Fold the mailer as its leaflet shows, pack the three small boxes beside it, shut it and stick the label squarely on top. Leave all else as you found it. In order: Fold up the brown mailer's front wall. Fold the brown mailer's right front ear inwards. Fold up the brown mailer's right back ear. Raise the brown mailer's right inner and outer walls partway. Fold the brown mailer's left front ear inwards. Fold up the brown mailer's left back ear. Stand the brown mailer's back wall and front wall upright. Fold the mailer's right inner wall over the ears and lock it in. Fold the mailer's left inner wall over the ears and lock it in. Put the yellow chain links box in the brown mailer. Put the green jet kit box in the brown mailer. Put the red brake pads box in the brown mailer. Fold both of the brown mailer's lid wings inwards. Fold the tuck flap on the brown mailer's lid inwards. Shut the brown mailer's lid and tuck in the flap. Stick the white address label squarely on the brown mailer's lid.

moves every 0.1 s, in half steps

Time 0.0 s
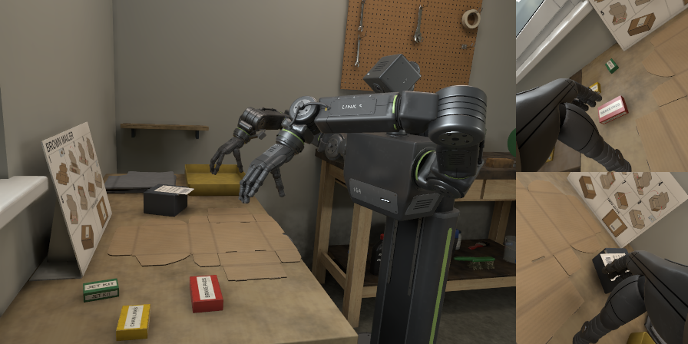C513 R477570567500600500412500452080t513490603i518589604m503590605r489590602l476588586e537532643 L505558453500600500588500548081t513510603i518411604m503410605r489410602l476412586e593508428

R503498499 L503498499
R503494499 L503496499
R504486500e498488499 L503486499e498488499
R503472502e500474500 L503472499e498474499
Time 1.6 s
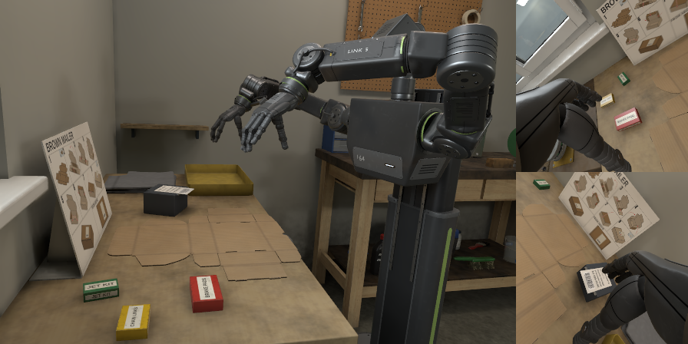C513 R477542567500600500412500452080t513490603i518589604m503590605r489590602l476588586e537506642 L505529453500600500588500548081t513510603i518411604m503410605r489410602l476412586e593482428

R504438500e500440500 L503440499e500440500
R504440500e500440500 L504440500e500442500
R504446500e498444499 L504446500e498444499
R504458500e497450501 L505458499e497450498
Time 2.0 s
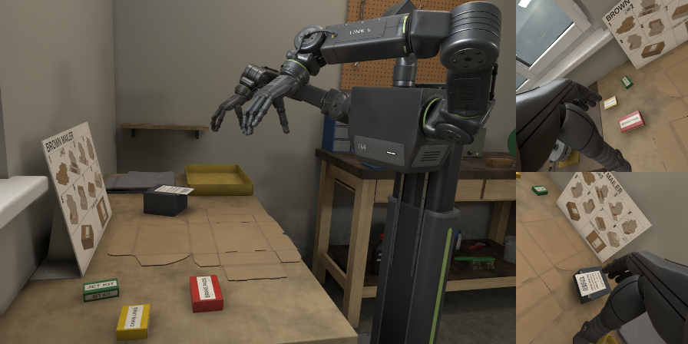C513 R477533567500600500412500452080t513490603i518589604m503590605r489590602l476588586e537497643 L505520453500600500588500548081t513510603i518411604m503410605r489410602l476412586e593473428

R503472499 L504472498
hold
hold
hold
L503498499
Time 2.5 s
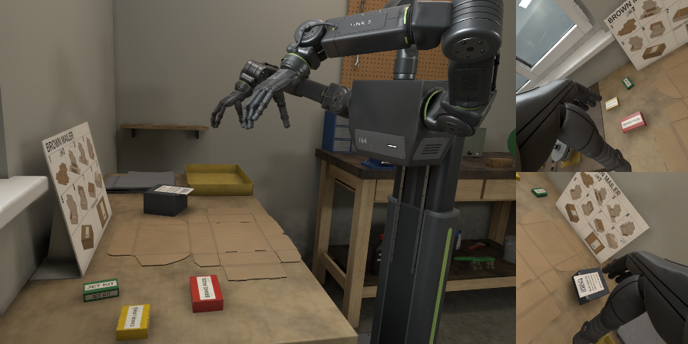C513 R477531567500600500412500452080t513490603i518589604m503590605r489590602l476588586e537493643 L505518452500600500588500548081t513510603i518411604m503410605r489410602l476412586e593469428

hold
hold
B500500497
B500501485
B500502467
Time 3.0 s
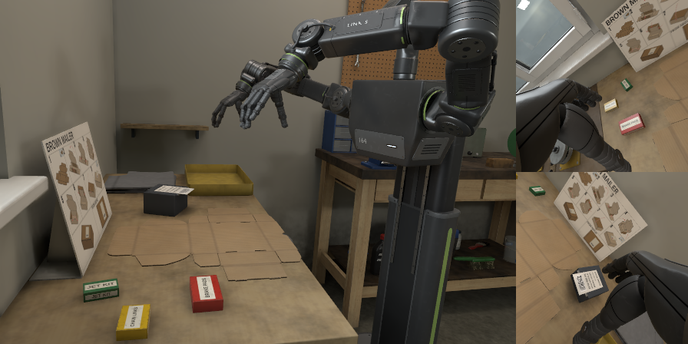C513 R478531570500600500411500454080t513490603i518589604m503590605r489590602l476588586e538493644 L503518455500600500589500546081t513510603i518411604m503410605r489410602l476412586e592469428

B501502450
R505498503 B501502439
B501503436
B501503440
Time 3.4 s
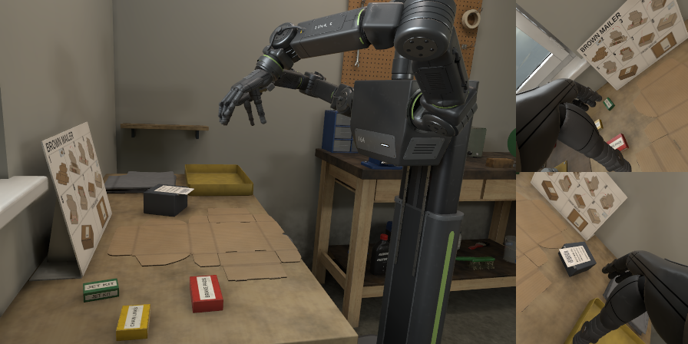C513 R485531593500600500405500470080t513490603i518589604m503590605r489590602l476588586e556493654 L490518475500600500595500530081t513510603i518411604m503410605r489410602l476412586e575469433

B501503451
B501501468
hold
hold
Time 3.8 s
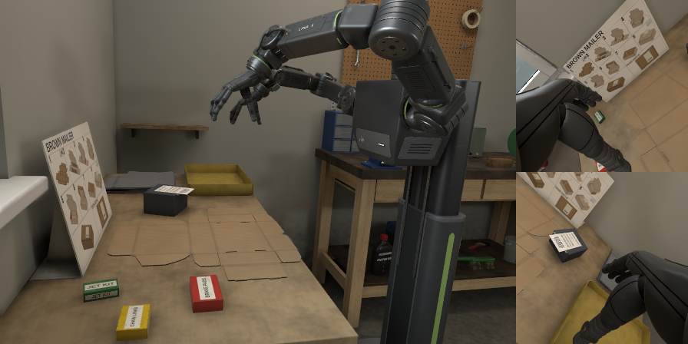C513 R490531602500600500403500478080t513490603i518589604m503590605r489590602l476588586e568493659 L485518484500600500597500522081t513510603i518411604m503410605r489410602l476412586e564469437

hold
hold
hold
hold
R503504499500498500500
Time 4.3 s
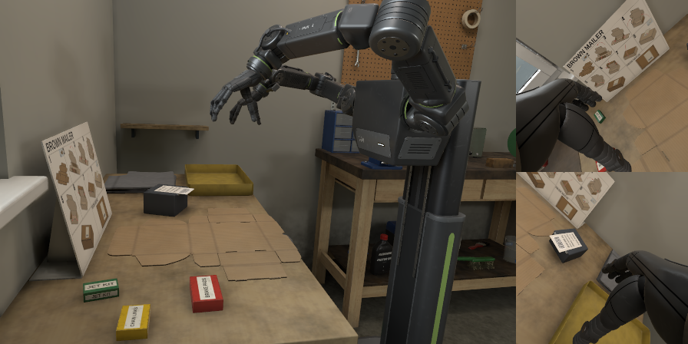C513 R489531602500600500403500477080t513490603i518589604m503590605r489590602l476588586e567493658 L486518484500600500597500523081t513510603i518411604m503410605r489410602l476412586e564469437

R503518499498494496500e494524503
R500546496495486493500e487556506
R499580486491472488500e475592506
R498616460489456484500e458630496
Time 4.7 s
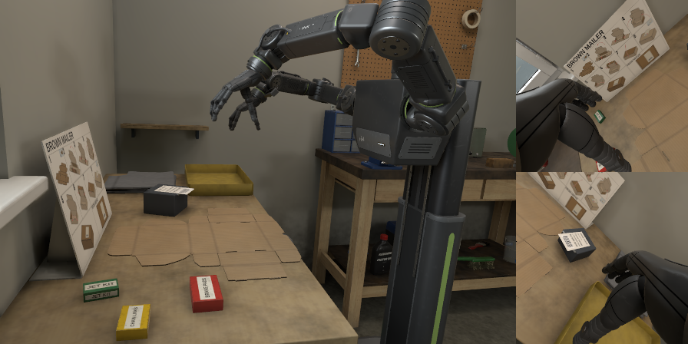C513 R489538601505600497405504469080t513490603i518589604m503590605r489590602l476588586e566499659 L486518484500600500597500523081t513510603i518411604m503410605r489410602l476412586e564469437

R501642419487436483500e439654478
R507654370488418486500e414666452
R516650322489402491500e396660425
R528632287492390498500e382638401
